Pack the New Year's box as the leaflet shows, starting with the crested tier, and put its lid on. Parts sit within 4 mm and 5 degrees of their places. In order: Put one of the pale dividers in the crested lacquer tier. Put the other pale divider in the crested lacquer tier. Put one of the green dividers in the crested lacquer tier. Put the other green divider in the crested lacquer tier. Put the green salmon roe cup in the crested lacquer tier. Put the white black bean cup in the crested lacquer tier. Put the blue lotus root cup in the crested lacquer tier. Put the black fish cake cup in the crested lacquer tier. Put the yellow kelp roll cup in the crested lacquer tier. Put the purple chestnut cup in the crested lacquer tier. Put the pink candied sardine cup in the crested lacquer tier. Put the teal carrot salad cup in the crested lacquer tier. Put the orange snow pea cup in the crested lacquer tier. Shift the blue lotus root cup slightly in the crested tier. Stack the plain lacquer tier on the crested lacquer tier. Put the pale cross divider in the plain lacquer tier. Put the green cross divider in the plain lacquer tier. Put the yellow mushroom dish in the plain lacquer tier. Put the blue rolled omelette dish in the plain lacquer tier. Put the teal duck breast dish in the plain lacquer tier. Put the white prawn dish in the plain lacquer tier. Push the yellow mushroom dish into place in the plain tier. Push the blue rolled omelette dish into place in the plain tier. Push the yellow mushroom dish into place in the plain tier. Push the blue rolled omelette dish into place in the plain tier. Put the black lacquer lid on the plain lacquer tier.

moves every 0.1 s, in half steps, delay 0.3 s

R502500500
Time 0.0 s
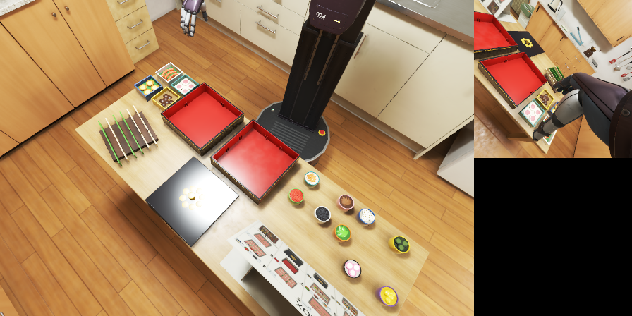C563 R467648458500600500451500413080t513490603i518589604m503590605r489590602l476588586e508560518

hold
Ri501500500r500491501l500498501
Rm501500500r500464495l502480506
Ri502500500m502500500r502446473l505455497
Rr502457456l506448473
Rr502480463l503468461
Rl501489471
Rl500500486
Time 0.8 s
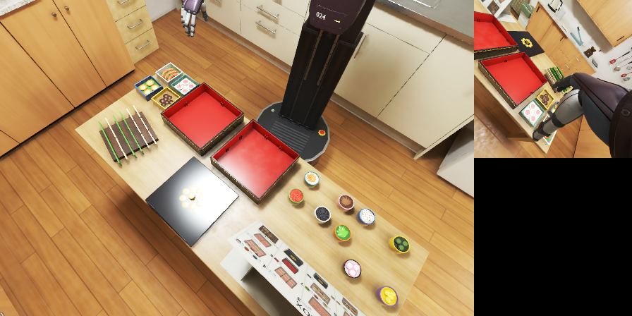C563 R467648459500600500451500413080t513490603i519589604m505590605r490543587l479554589e508560518

Rr500500496l501500495
B503496501
Rr500501497 B510487503
Rr500500499 B518475506
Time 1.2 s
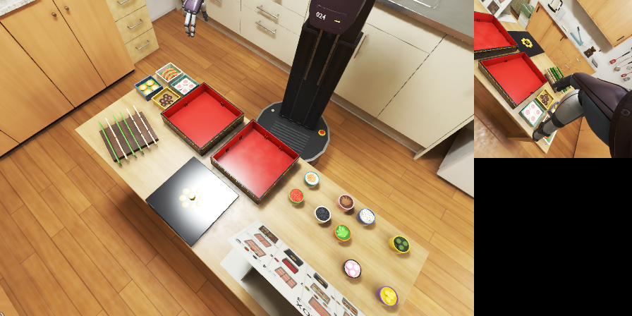C563 R467648459500600500451500413080t513489603i520589604m505590605r491533559l482532552e508560518

R491504496r500500499 B526465509
B532458511
B534455511
B533455511
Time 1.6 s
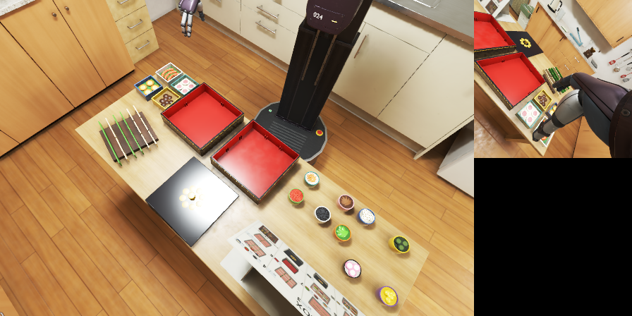C563 R459647456500600500452500412080t513489603i520589604m505590605r492534556l482532551e496560515

B529461510
B523470508
B514482505
B505493502
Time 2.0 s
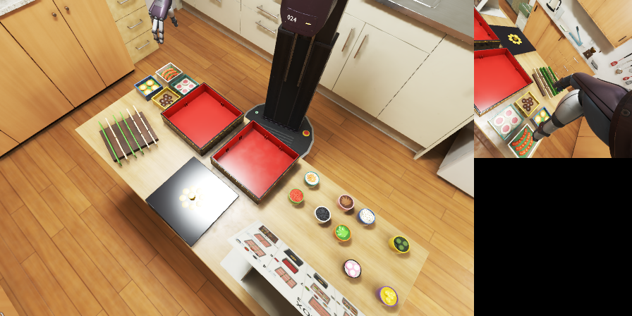C563 R435648448500600500455500411080t513489603i520589604m505590605r492533556l482532551e472560508

hold
hold
hold
hold
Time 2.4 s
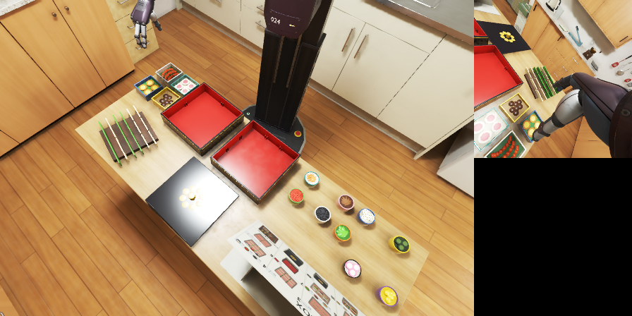C563 R427648444500600500456500410080t513489603i520589604m505590605r492533556l482532551e466559506

hold
hold
hold
hold
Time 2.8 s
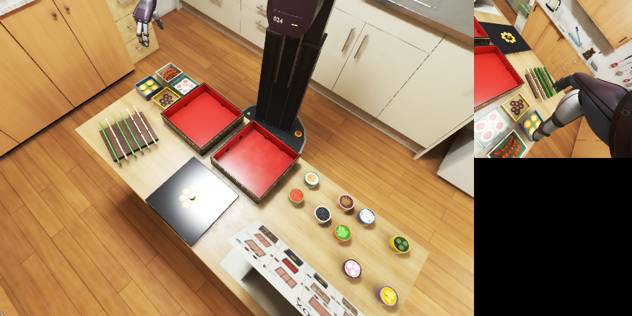C563 R428648445500600500456500410080t513489603i520589604m505590605r492533556l482532551e466560507

R497498496496500501500
R488496490491500504500
R476494482483502506500
R462490475473504510500
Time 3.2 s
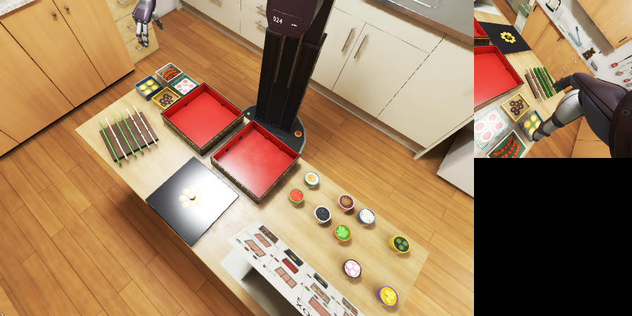C563 R428648445500600500456500410080t513489603i520589604m505590605r492533556l482532551e466560507

R449486470466508515500
R436484468461512518500
R426486470457518521500e458582545
R415490473457524521500e454602544
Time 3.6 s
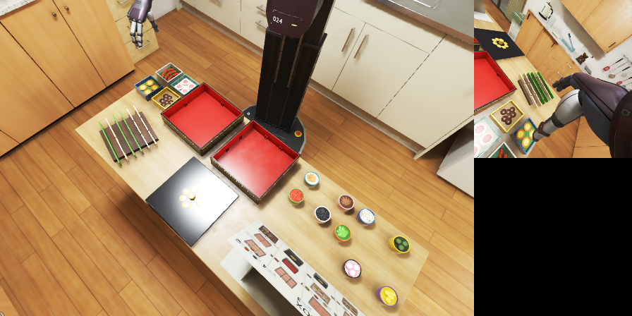C563 R421646440495599485455484412080t513489603i520589604m505590605r492533556l482532551e461567513

R410500478461532520500e454614534
R410514482469538519500e455624519
R416534480476542513500e455632499
R428554476485542505500e459634482
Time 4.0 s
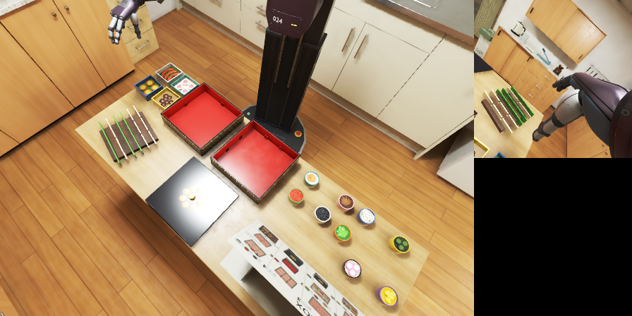C563 R404643433478588459447454429080t513489603i520589604m505590605r492533556l482532551e452586521

R446572466495540497500e466632462
R470584455506536489500e470626445
R495592444514528481500e479616429
R520592428519518476500e487602417
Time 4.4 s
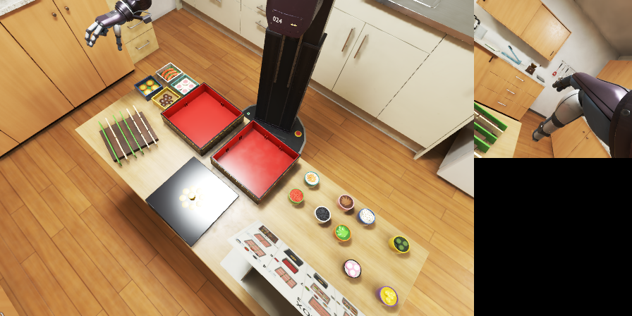C563 R387651429460580455434441454080t513489603i520589604m505590605r492533556l482532551e443613517

R541588420525510472500e494584409
R558576417527500472500e499568406
R569560418527492472500e504552411
R573546428523488475500e508540421
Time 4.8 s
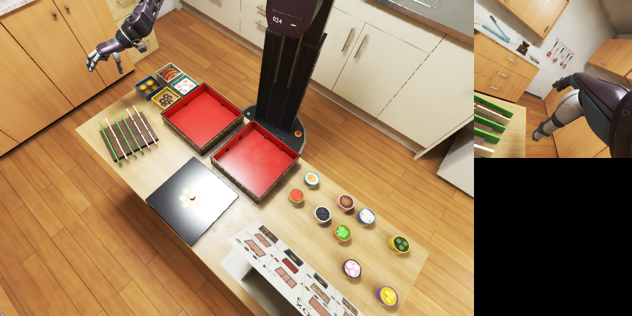C563 R387671417466590472418457462080t513489603i520589604m505590605r492533556l482532551e441635501

R571532436520486479500
R559522449517488484500
R544512464512490489500
R529506480507494493500
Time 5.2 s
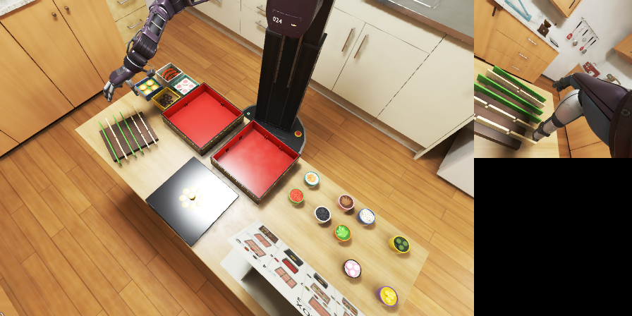C563 R401684402485598488415481451080t513489603i520589604m505590605r492533556l482532551e442644484

hold
hold
hold
R502498500
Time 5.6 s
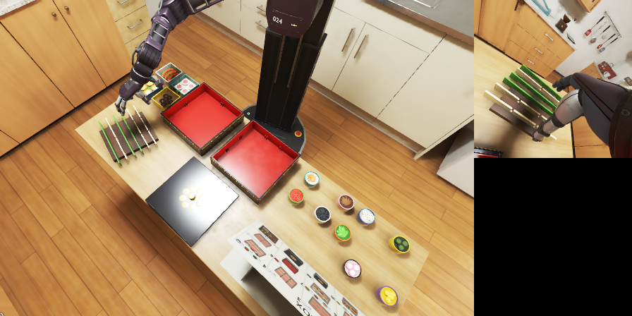C563 R410686395493600495417491445080t513489603i520589604m505590605r492533556l482532551e443645478

R502500500t500505501i500493501m500494500
R502514500t500512501i500485501m500488500
R502532502500498500500t500512501m500488500
R504548501t500512500i500489500m500488500
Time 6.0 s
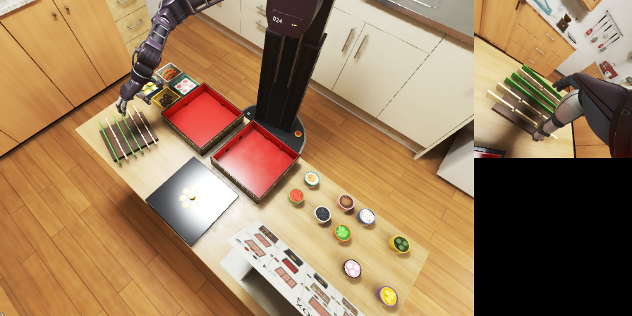C563 R409686395493600495417491445080t513490604i520587605m505588605r492533556l482532551e443645478

R504556501t500512500i500489500m500488500
R504552499500500502500t500512500i500488500m500488500
R504538499t500512500i500488500m500488500
R504520499t500511500i500488500m500488500
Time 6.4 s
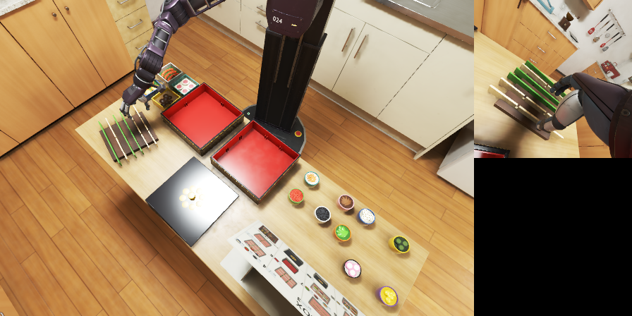C563 R410696395493600495418492444053t513506605i520570606m505572605r492533556l482532551e445649478

Rt500510500i500494500m500489500
Rt500508500i500495500m500495500
R502498502t500504500m500497500
Rt500502499i500497499m500498499l500500499
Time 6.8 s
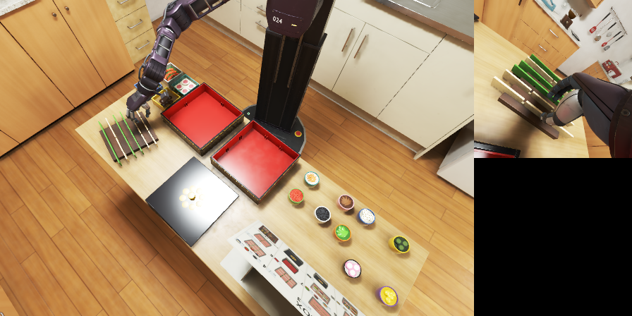C563 R410701395493600495418491444024t513520605i520556606m505558606r492533556l482532551e446651477

Rt501510497i499494498m500493498r500501498l500500498
Rt500501500i500501500m500499500r500501500l500501500
Ri500502501
R504496501m500503501r500500501l500500501
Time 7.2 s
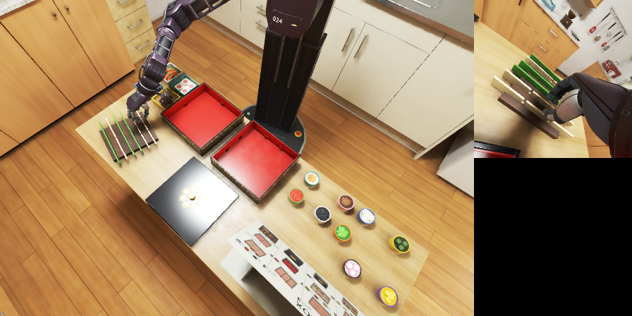C563 R410701395492600495418491444014t513526604i520552605m505553605r492534555l482532550e446651477

hold
hold
hold
R502512500
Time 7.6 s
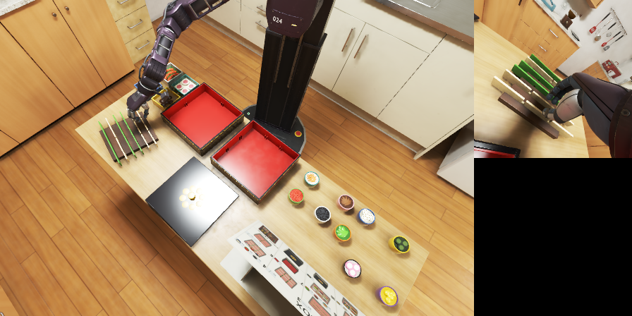C563 R410701395492600495418491444016t513525604i520554606m505554605r492534556l482533550e446651477

R502528500
R502538502
R502540502
R502536502
R502530502
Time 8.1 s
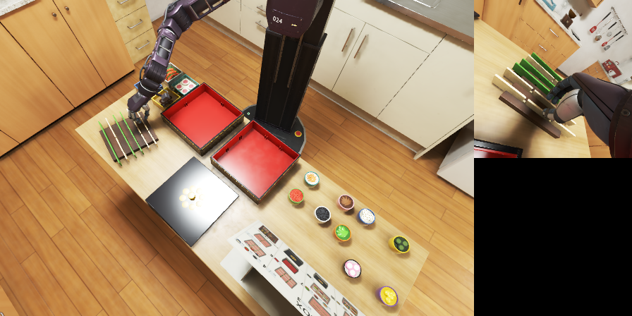C563 R410705395493600495418491444016t513525604i520554606m505554605r492534556l482533550e447653477

R502518500
hold
hold
hold
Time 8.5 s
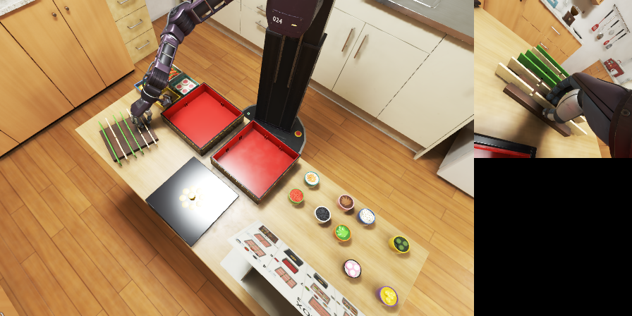C563 R410712396493600495418491444016t513525604i520554606m505554605r492534556l482533550e449656475

Rt500505500i500494500m500495500
hold
Rt500505500i500494500m500495500
Rt500505500i500493500m500495500
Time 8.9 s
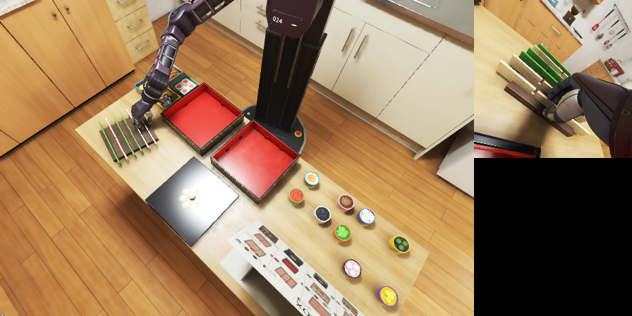C563 R410712395493600495418491444016t513525604i520554606m505554605r492534556l482533550e449656475

Rt500504500i500494500m500495500
Rt500505500i500494499m500495500
R502488502t500502499m500499499
R504470501t500506498i499494498m500498498r500500499l500500499
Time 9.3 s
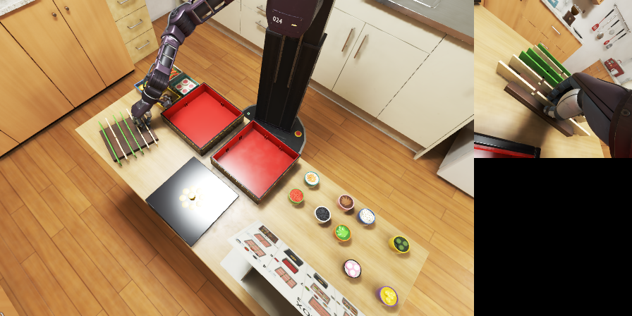C563 R410712395492600495418491444003t513531605i520547607m505547606r492534556l482533550e449656475

R506444501t501507497m500498498r500500497l501500498
R508422498t501508497m500497499
R522410496t501507498l501500498
R545410489r500500498l500500498
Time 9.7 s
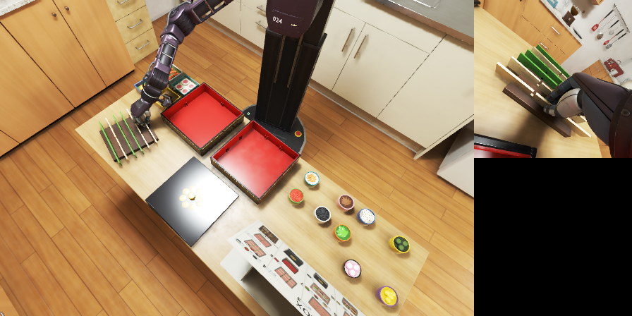C563 R410708395492600495418491444001t513532605i521544606m505546605r492534555l482533550e448654477

R570426482e492482491
R590454473e498490478
R600478471r500501498l500501499e500490469
R602492469e493466458
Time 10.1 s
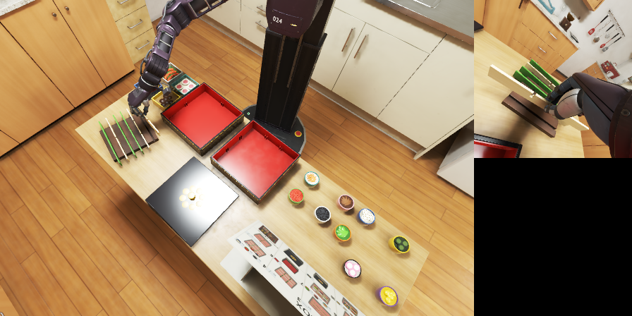C563 R416691394492600495418491444000t512532605i521544606m506546605r492534552l482533547e445649477

R598496470e484428450
R599498474e486404433
R601500475e500396418
R605502474e517402407
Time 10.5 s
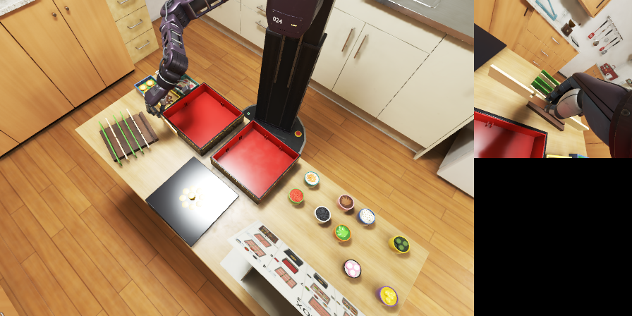C563 R437686388492600495418491444000t512532605i521544606m506546605r492535550l482534546e444642468

R607500472e535412401
R608498472502502500500e550426398
R607498472
R607498472e575450407
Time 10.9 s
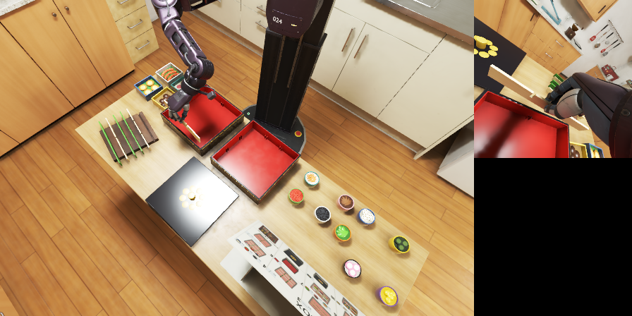C563 R458687382492600495418490444000t512532605i521544606m506546605r492535550l482534546e447622450

R608500472t502507498l500500499e586450411
R608498470e592462420
R608498470500502500500e594478430
R608498472e594484440
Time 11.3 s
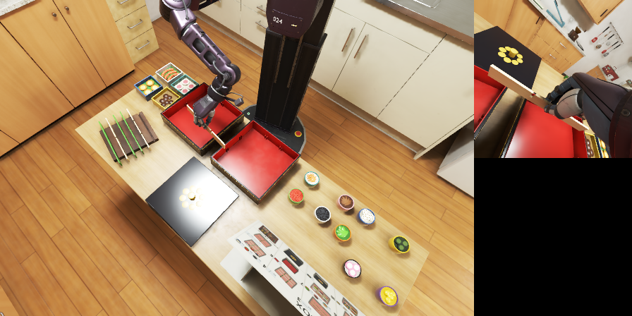C563 R480686376492600495417491445000t512532605i521544606m506546605r492535550l482534546e462611430

R608500472e597492447
R607502472e599496455
R601506473e595504464
R593514475e586516472
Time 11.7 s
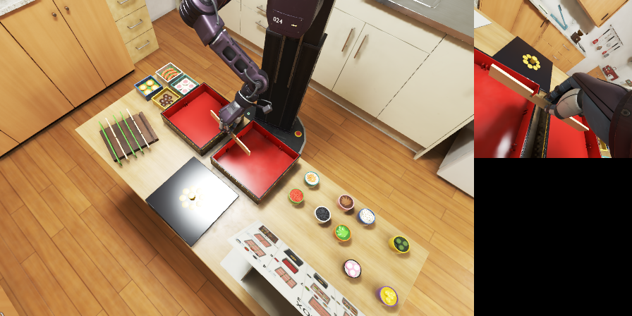C563 R502687370492600496417491446000t513532605i521544606m506546605r492535550l482534545e483607417

R578524480e575528478
R554530485
R529530492
R512520498
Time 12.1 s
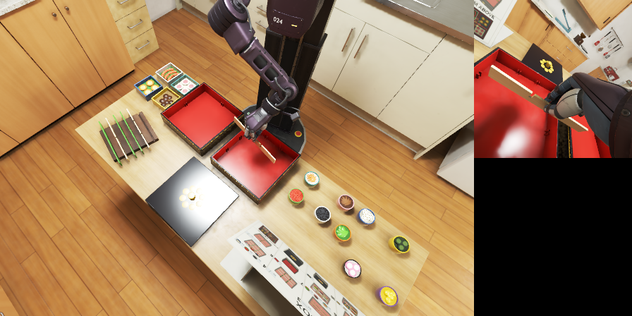C563 R522689365492600496417491446000t513532605i521544606m506546605r492535550l482534545e501610411

hold
hold
hold
hold
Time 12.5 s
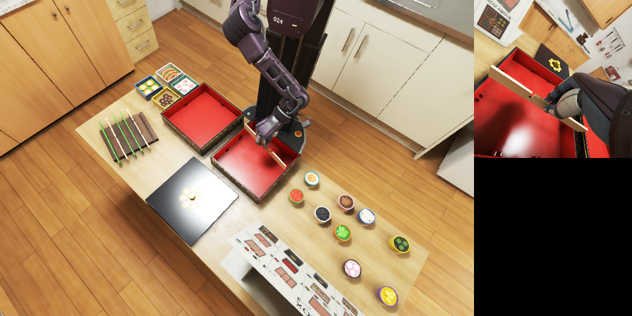C563 R528694363492600496417491446000t513532605i521544606m506546605r492535550l482534545e505614410

hold
R498500502
hold
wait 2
R500504502500506498500
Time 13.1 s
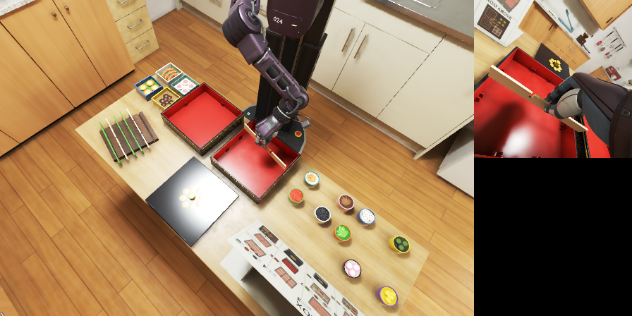C563 R527694363492600495417491445000t513532605i521544606m506546605r492535550l482534545e505614410

R500508502502512498500
R500510502502514498500e514510497
R500510502502512498500e514506497
R500516502502502498500e502508500
R500524502500488500500
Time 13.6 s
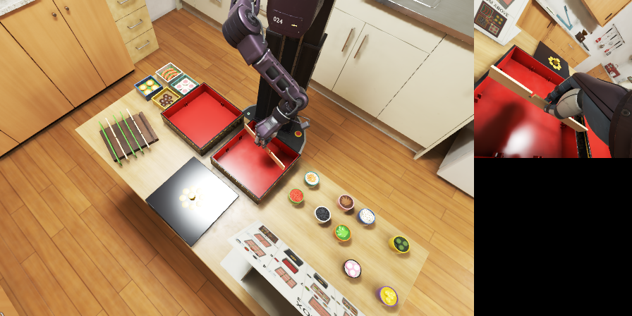C563 R527695363493600497414492450000t513532605i521544606m506546605r492535550l482534545e506616410

R500530502500476500500e476526505
R500530502500470500500e467530507
R500526502500474500500e475528505
R500520502500480500500e484520503
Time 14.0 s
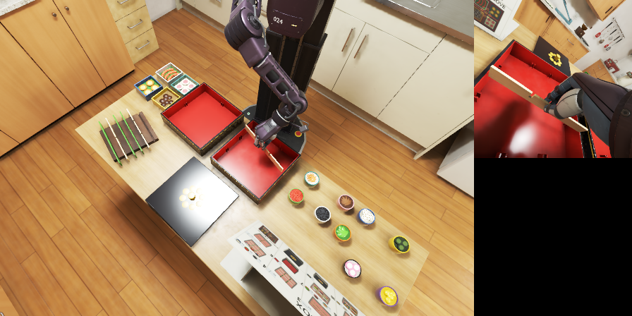C563 R527700363494600497415493448000t513532605i521544606m506546605r492535550l482534545e505619410

R502510502e492512502
hold
hold
hold
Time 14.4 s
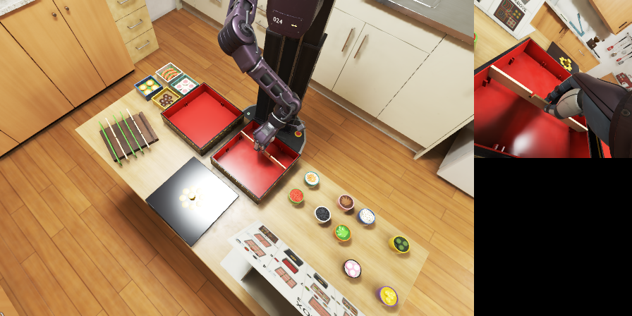C563 R527705363495600497425494434000t513532605i521544606m506546605r492535550l482534545e501623411

R502502498
R502504498e495512503
R502508500e495520503
R500510500e495524503
hold
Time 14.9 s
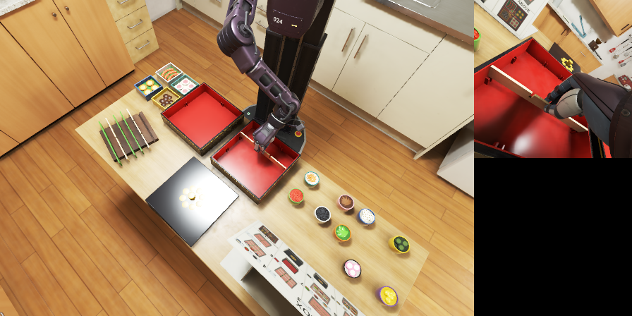C563 R527705363495600496425494434000t513532605i521544606m506546605r492535550l482534545e500624411

hold
R502500502
hold
hold
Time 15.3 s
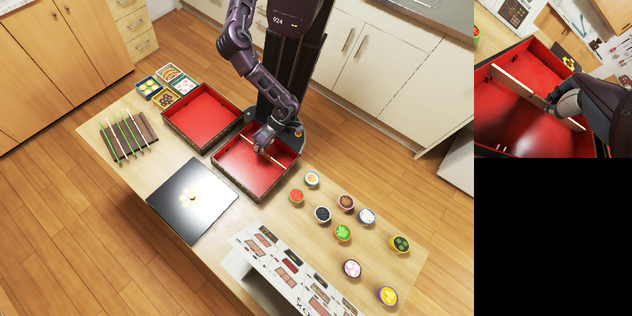C563 R527707363495600497425494434000t513532605i521544606m506546606r492535550l482534545e500627412

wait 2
R500498502498500502500e495510503
R500498502500500502500e495512503
R500500502503500504500e498510502
R502500500503500504500e508502498
R504500499503500504500
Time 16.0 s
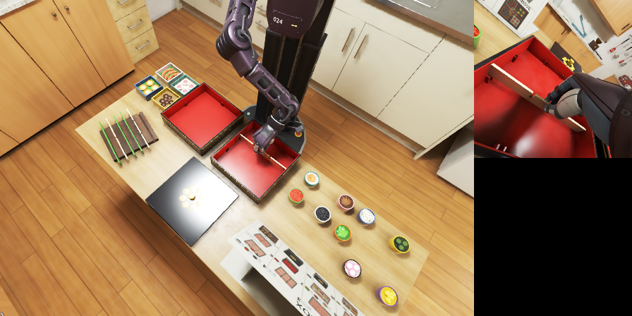C563 R527707363494600496425493434000t513532605i521544606m506546605r492535550l482534545e499629412

R502500500503500504500
R502500502503500504500
R502500502503500504500
hold
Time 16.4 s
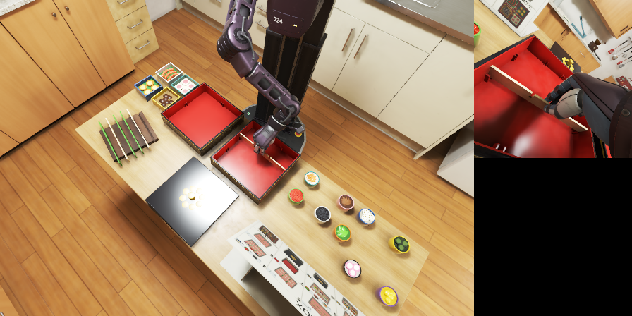C563 R527707363492600498425493434000t513532605i521544606m506546605r492535550l482534545e500629412

hold
R500496502
hold
R500496502e504490497
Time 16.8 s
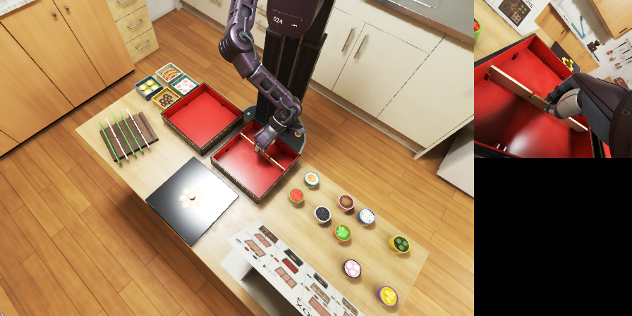C563 R527707363490599500425492434000t513532605i521544606m506546605r492535550l482534545e501629412

R500496502
R500496502498498498500
hold
R500500502497500496500
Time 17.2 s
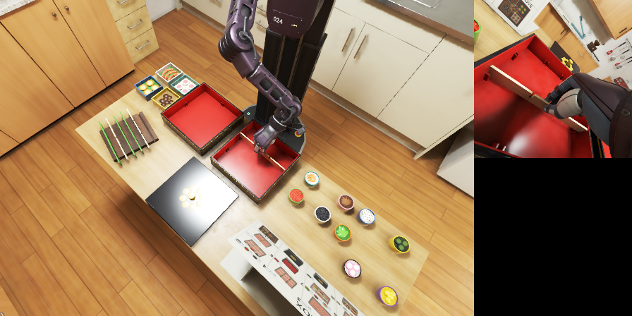C563 R527706363490600500425493434000t513532605i521544606m506546605r492535550l482534545e502628411

R500500502497500496500e487508505
R500502502495500497500
R500502502495500497500
hold
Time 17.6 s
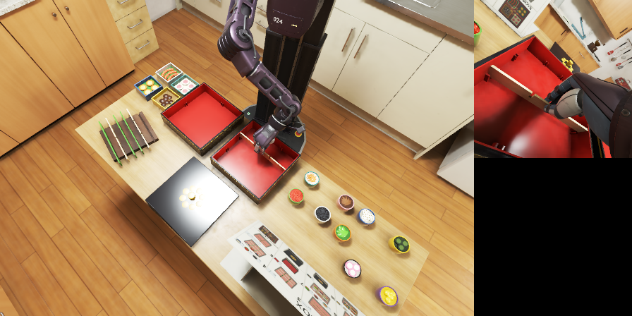C563 R527706363492600498426493434000t513532605i521544606m506546605r492535550l482534545e500628412

hold
hold
R500506502
R500514502e500520502
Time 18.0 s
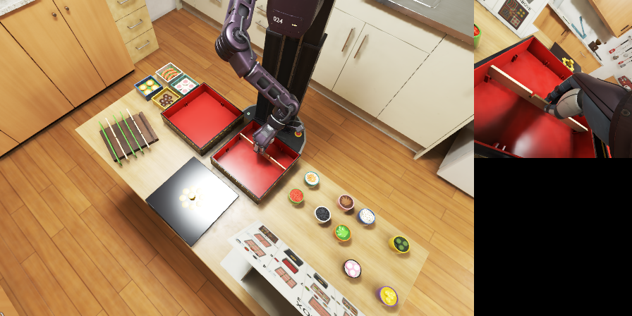C563 R527707363494600496425493434000t513532605i521544606m506546605r492535550l482534545e498629412

R502520500e501526504
R502518500502502500500e505524503
R502510502
R500502502500500500500
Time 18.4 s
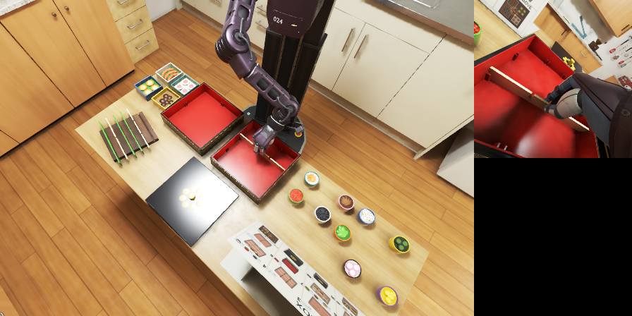C563 R527709363494600496425493434000t513532605i521544606m506546605r492535550l482534545e499632413

hold
hold
hold
R502500502t500504499i499498499m500498499
